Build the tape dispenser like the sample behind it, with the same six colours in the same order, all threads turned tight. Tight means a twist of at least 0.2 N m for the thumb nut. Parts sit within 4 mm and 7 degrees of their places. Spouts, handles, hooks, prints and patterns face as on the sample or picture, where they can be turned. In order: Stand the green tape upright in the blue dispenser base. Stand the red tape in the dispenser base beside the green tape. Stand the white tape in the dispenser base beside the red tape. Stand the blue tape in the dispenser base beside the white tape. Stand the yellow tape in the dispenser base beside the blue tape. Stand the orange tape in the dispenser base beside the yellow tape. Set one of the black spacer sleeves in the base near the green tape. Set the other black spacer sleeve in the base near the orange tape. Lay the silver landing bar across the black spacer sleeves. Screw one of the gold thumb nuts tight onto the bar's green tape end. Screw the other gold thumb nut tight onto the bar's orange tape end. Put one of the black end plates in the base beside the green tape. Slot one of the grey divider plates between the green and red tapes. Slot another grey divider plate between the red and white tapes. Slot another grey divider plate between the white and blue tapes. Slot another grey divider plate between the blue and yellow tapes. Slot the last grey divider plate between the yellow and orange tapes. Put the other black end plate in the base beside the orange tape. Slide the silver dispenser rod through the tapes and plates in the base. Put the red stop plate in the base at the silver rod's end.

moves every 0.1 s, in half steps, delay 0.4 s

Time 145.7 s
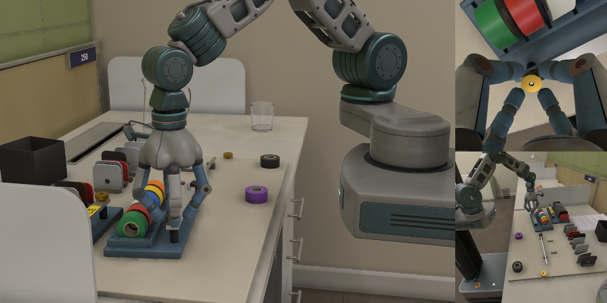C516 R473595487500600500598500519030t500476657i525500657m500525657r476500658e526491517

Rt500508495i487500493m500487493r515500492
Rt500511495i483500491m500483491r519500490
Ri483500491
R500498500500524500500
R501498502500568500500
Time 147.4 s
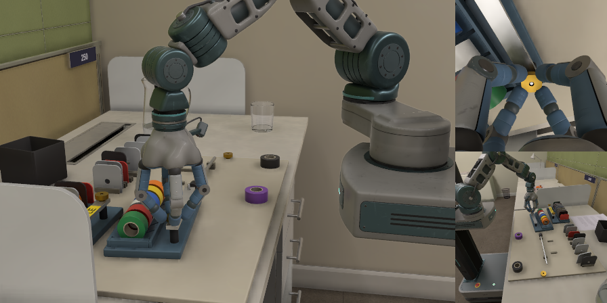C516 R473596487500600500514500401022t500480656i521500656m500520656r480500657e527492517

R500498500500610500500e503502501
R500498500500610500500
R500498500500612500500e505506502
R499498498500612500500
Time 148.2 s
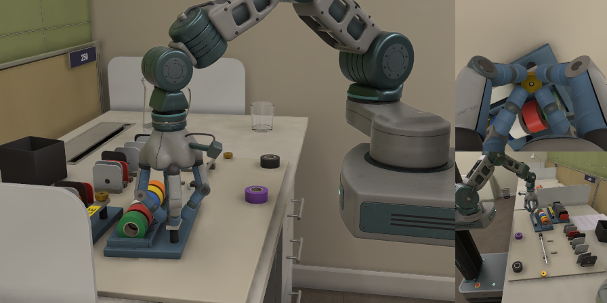C516 R473596487500600500400500491022t500480656i521500656m500520656r480500657e528494517

R500498500500596500500t500506497i489500494m500490495r513500493e507506501
R500498500500568500500i490500495
R500498500500538500500
R500500500500516500500t500507497i487500494m500488494r515500493
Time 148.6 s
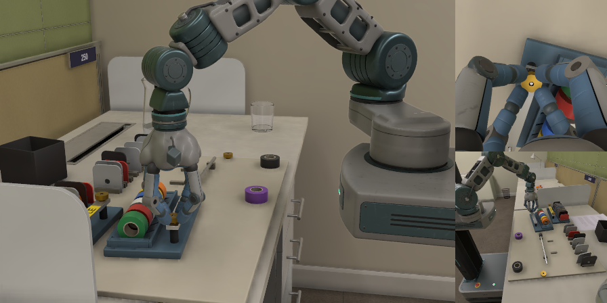C516 R473596487500600500425500566020t500481656i520500656m500520656r481500656e528495517

Rt500509496i485500492m500486493r517500491
Rt500510496i483500491m500484492r519500490
hold
R500500500500514500500t500510495
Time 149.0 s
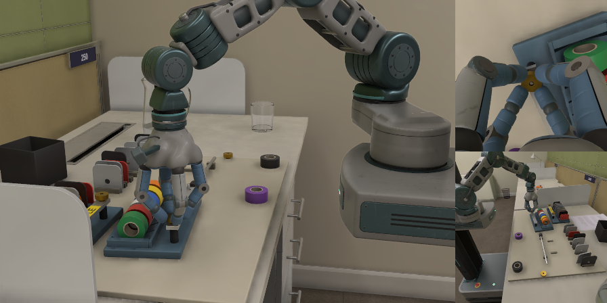C516 R473595487500600500467500594020t500481656i520500656m500520656r481500656e529495517

R500500500500536500500
R500500500500548500500
R500500500500546500500
R500500500500534500500
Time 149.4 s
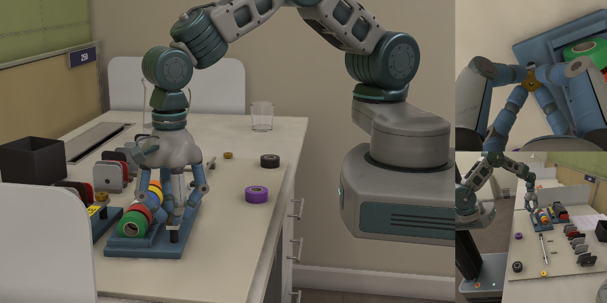C516 R473595487500600500469500595020t500481656i520500656m500519656r481500656e529495517

hold
hold
hold
Rt500505498i491500496m500492496r510500495
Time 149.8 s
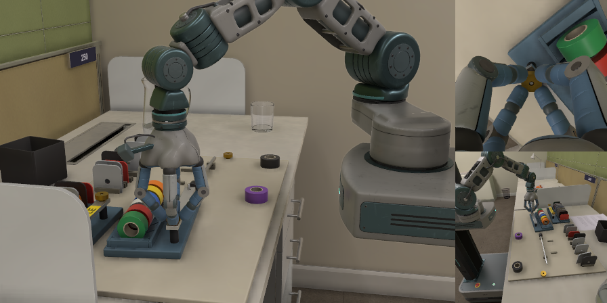C516 R473595487500600500499500600020t500481656i520500656m500520656r481500656e529495517

Rt500499500i499500500m500501500r499500500
Rt500498500i502500500m500502500r498500500
Rt500496500i504500500m500504500r496500500
hold
R500500500500502500500m500502500
Rt500498500i502500500m500502500r497500500
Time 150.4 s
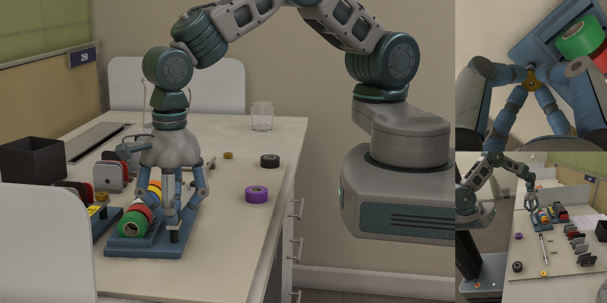C516 R473595487500600500502500600022t500480656i521500656m500521656r480500657e529495517

Rt500497501i502500501m500502501r496500501
Ri502500501m500503501
Rt500498501i502500501
hold
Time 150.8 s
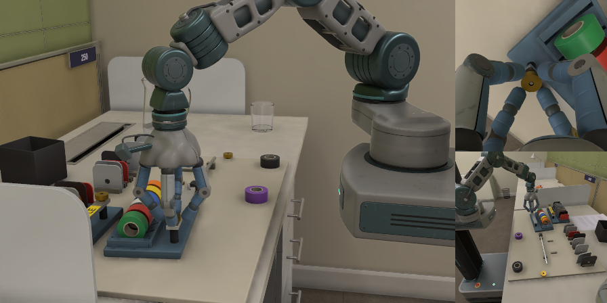C516 R473595487500600500503500600029t500476656i524500656m500524656r477500657e529495517

hold
R503472521500490500500
R506450543500480500500
R513460575500466500500
R517486599502456499500e535478546
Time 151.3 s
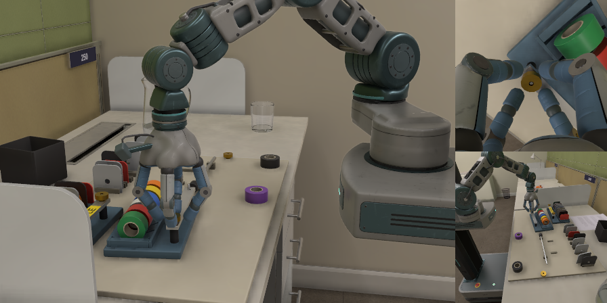C516 R473595487500600500504500600035t500473657i527500657m500527657r473500657e529495517

R518498612500450500500e532488549
R518500612500448500500
R518500610500448500500
R518502610502448499500
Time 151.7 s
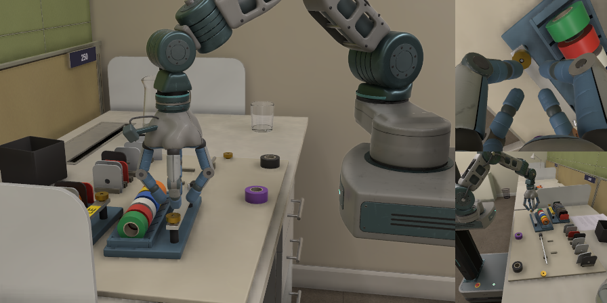C516 R475589496500600500489500599035t500473657i527500657m500527657r473500657e533490522

R518500612502448499500
R520500611500448500500
R520500611500450500500e524502544
R518500612502450499500
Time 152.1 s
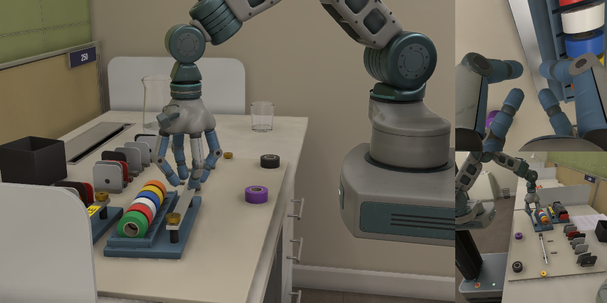C516 R479588519500600499454500589035t500473657i527500657m500527657r473500658e540487533

R518500610502448499500
R517500608500448500500
R518500612500448500500
R518500612502448499500
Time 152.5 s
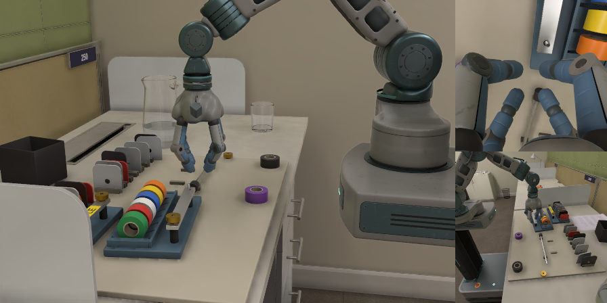C516 R483588543500600499425500566035t500473657i527500657m500527657r473500658e545486542

R518500610503448501500e507516545
R519500609500448500500e510524548
R520498611500448500500
R518500610503448501500
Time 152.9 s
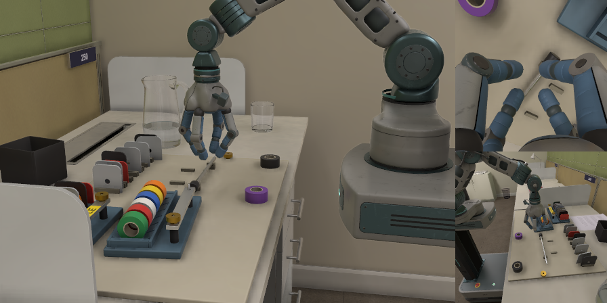C516 R487588567500600499406500533035t500473657i527500657m500527657r473500658e547487552

R517502608503448501500
R519502609502450499500
R518508610500450500500
R516518602500452500500e493544553
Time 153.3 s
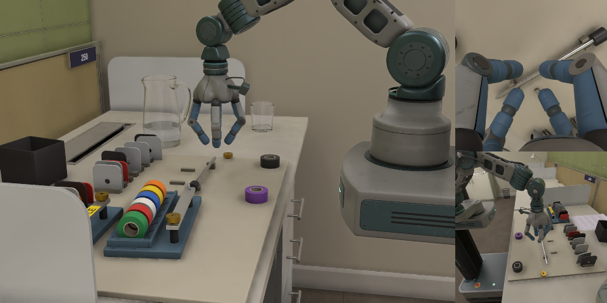C516 R491588591500600499400500496035t500473657i527500657m500527657r473500658e549491563

R513538579503462501500e492548543
R508556553503474501500
R504550529503484501500
R503534516502492499500
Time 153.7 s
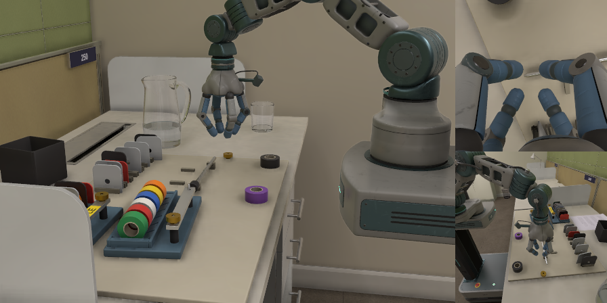C516 R494589614500600499409500460035t500473657i527500657m500527657r473500658e548496574

R501514508
hold
R500500500501500502500
R501500497
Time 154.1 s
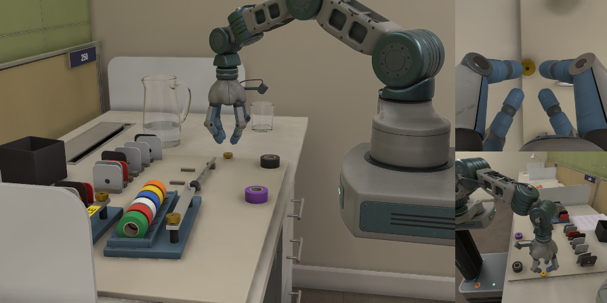C516 R497599627500600499419500441035t500473657i527500657m500527657r473500658e546506582

hold
R497502499
R500516500
R502532499
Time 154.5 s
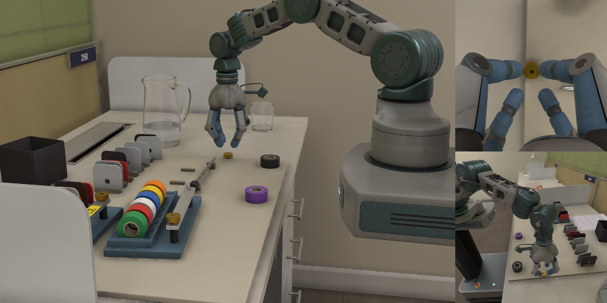C516 R497600628500600500420500440035t500473657i527500657m500527657r473500658e545507583

R502538499
R500532500
R500522500
R500512500
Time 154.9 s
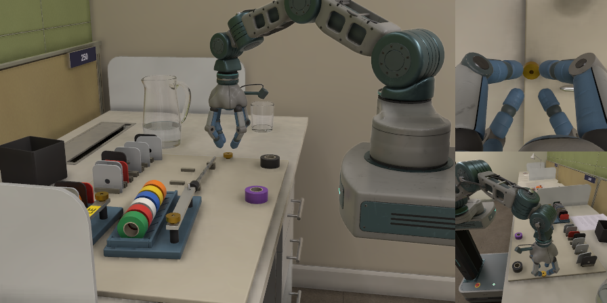C516 R497602628500600500420500440035t500473657i527500657m500527657r473500658e545507583

hold
hold
R500500500
hold
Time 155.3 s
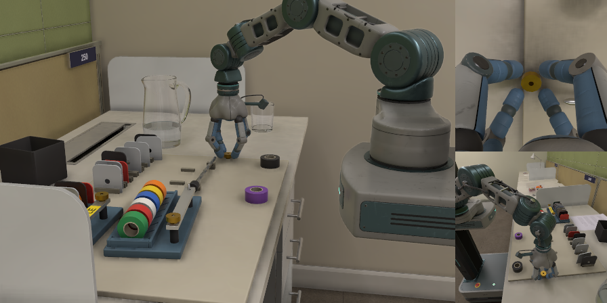C516 R497608628500600500420500440035t500473657i527500657m500527657r473500658e544510584

Rt500504500i495500500m500496500r505500500
hold
Rt500504500i495500500m500496500r505500500
Rt500504500i496500500m500496500r504500500
Rt500501500i499500499m500499500r502500499
Rt500503498i494500497m500494497r507500497
